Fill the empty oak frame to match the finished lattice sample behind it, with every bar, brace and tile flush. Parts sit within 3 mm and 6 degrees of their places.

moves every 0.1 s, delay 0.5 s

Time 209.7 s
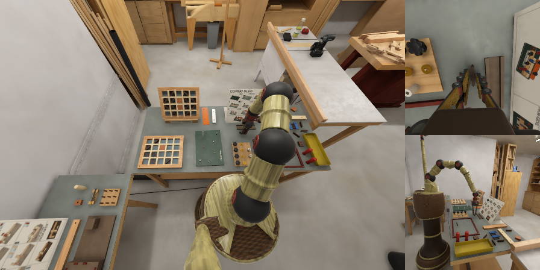C560 R589754399500600500506500600017e572597344

hold
hold
hold
hold
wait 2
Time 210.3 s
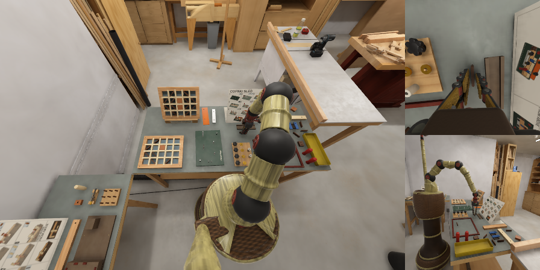C560 R589754399500600500506500600013e571597344

R500497498
R500490498
R499479498
R495466499500499500500
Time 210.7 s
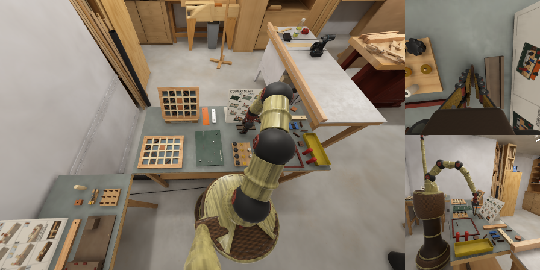C560 R589754399500600500506500600007e571597344

R490457498
R475457494500497500500
R460463490499495500500
R448470488499493500500
R445473489499492500500
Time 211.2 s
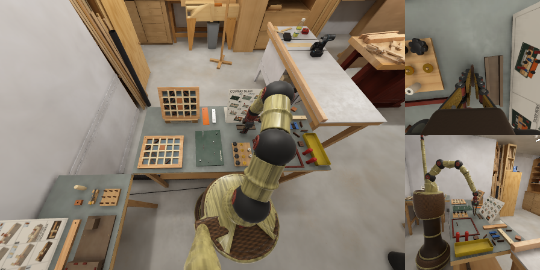C560 R589749399500600500506500600007e570591341

R444477488499492501500
R443482487499492501500
R442489487500493501500
R440494487500492501500
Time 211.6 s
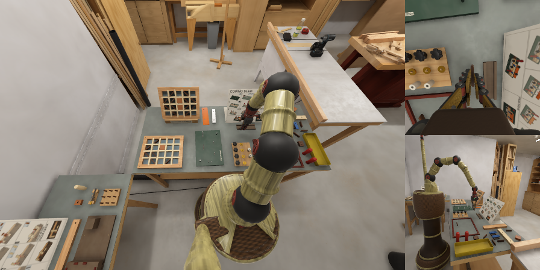C560 R578733397500600500501500600007e561578336

R439498486499492501500
R439499487499492501500
R440499487499492501500
R440499487500492501500
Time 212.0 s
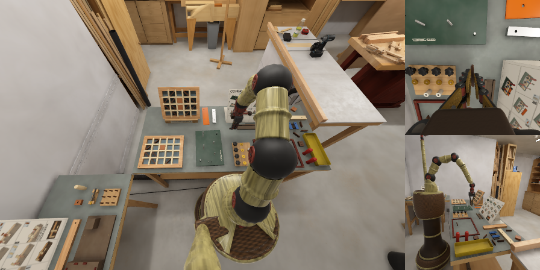C560 R553725392501600500489500599007e548570331

R440499486500492501500
R440499486500492501500
R440499487500492501500
R440499487499492501500
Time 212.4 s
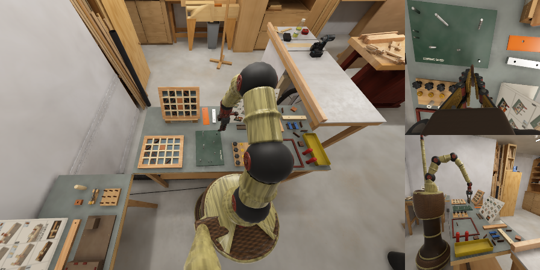C560 R533725388501600500480501598007e535568329

R441499487499492502500
R441499488500492502500
R441499487500492501500
R441499487500492501500
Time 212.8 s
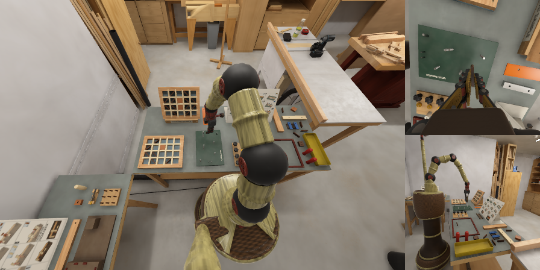C560 R506724383501600500468500595007e522568326

R441500487499492501500
R442502487499492501500
R442506488500492501500
R443511488500492501500
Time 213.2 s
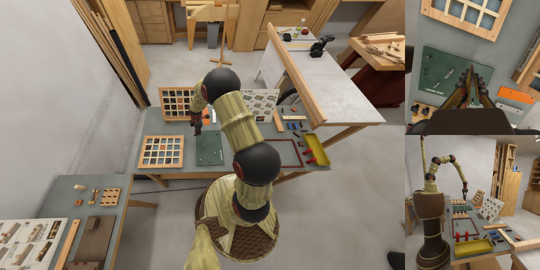C560 R485725379501600500459501591007e509570323

R444516487500492501500
R444517487500492501500
R444517487500492501500
R444517488500492502500
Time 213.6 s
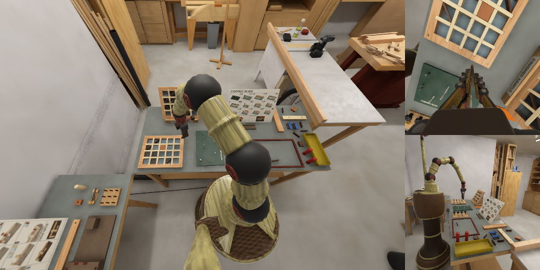C560 R462725374501600499449502586007e496574320

R446517488500493502500
R448516489500493501500
R455514489500494501500
R462511491500495501500
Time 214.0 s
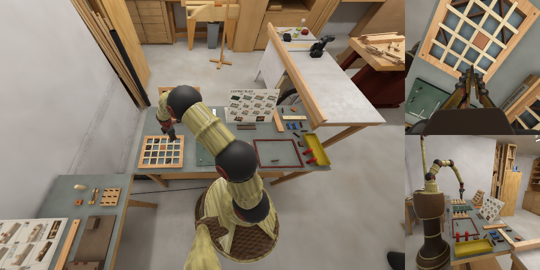C560 R439732370502600499440502580007e483584319

R473508493500496501500
R481504496
R491503497500499501500
R497503499
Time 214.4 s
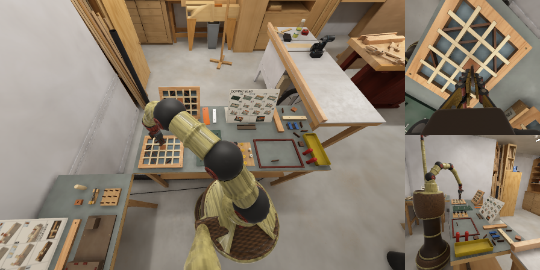C560 R417739366502600499432502573007e471595317

hold
hold
hold
hold
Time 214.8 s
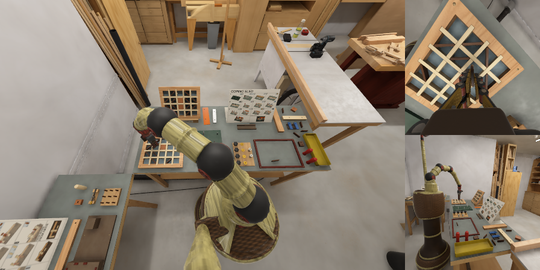C560 R407743363502600499429502570007e467601316

hold
hold
R503498499
R504498499
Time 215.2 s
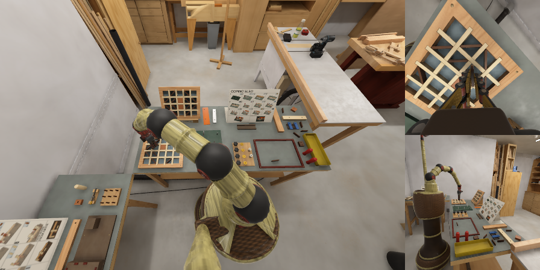C560 R406744363501600499429502570007e466602316

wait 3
R501501499
R501504499
R501506499
R501505499
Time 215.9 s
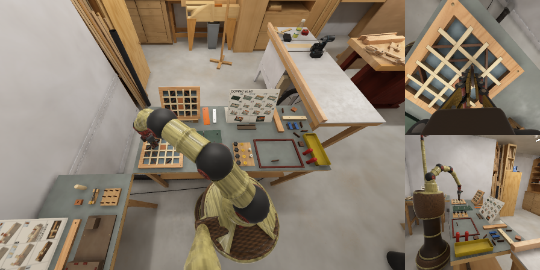C560 R407744363501600499429502570007e467601316

R501505499
R501505499
R501506500
R501505500
hold
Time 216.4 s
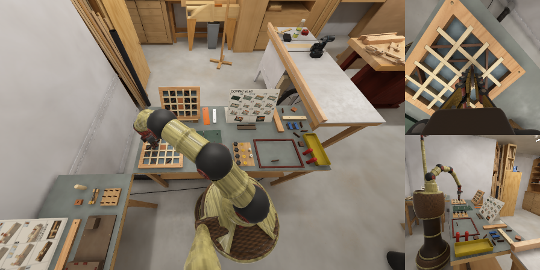C560 R407746363501600498429502570007e466603317

hold
hold
R502498498500499500510
R501498499500499500507
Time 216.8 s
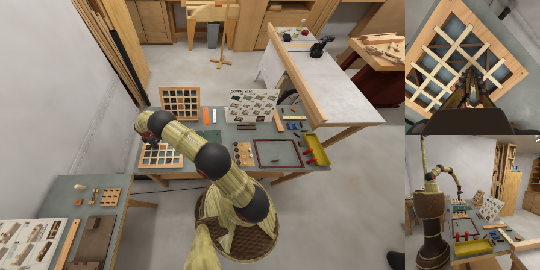C560 R407749363501600499429502570007e465606317

R501498499
hold
hold
hold
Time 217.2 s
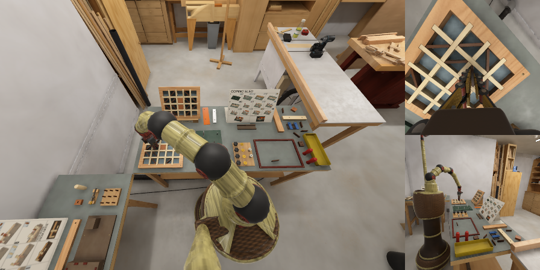C560 R407750363501600499428502570007e465606317

hold
hold
R506491499500501501500
R512484498500501501503
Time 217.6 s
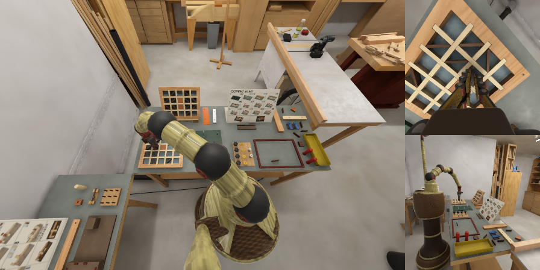C560 R407750363501600499428502570014e465606317

R525478497500502500500
R539479494500503499500
R550479494500504500500
R555479493500504500500
R557479493500505500500
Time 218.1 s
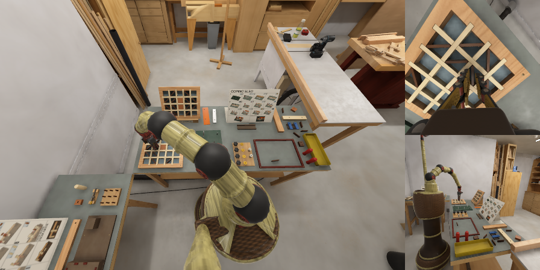C560 R409747363500600499429501570014e467602317

R557480493500505499500
R558480493500505499500
R558480492499504499500
R558482493499504499500
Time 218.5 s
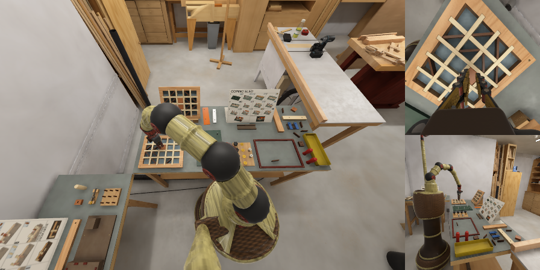C560 R423740361500600499432501573017e477589316

R559485493500505499500
R560490493500505499500
R560494492500505499500
R561497493500505499500
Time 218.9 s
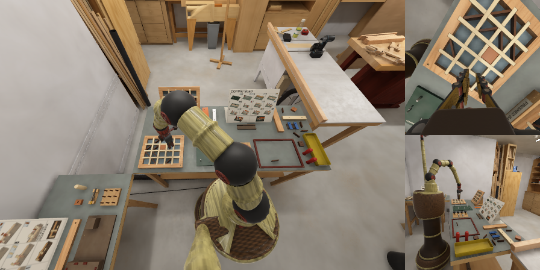C560 R448732358499600499437500578017e489575314

R561499493500505499500
R561499493500505499500
R561499492500505499500
R561498492500505499500
